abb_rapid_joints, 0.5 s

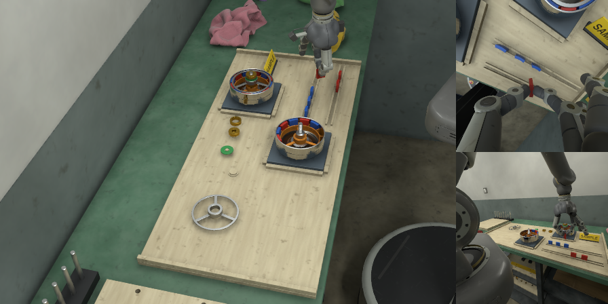R joints -20 23 -15 115 -10 48 32, 539 42 134, 2 -7 -100, 76 -64 6, 2, tips 0 -15 175, 30 97 175, 0 10 177, -30 101 174. Torso joints 807. Camera -224 1376 1174, 49 -56 -67, -78 -62 -6
MoveAbsJ [-20.1,23.1,-14.7,115.4,-10.5,48.2,32.4], vmax, fine, tool0;
g_MoveTo 2.1;
Set_thumb [0.0,-15.0,174.6];
Set_index [30.3,97.3,174.8];
Set_middle [0.0,10.5,177.1];
Set_ring [-30.3,101.1,173.7];
Set_torso [806.7];

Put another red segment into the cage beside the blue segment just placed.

MoveAbsJ [-40.0,22.4,-22.1,117.8,-5.6,54.8,86.1], vmax, fine, tool0;
g_MoveTo 0.0;
Set_thumb [0.0,6.2,163.8];
Set_index [30.3,94.6,176.6];
Set_middle [0.0,-23.5,156.9];
Set_ring [-30.3,96.2,176.1];
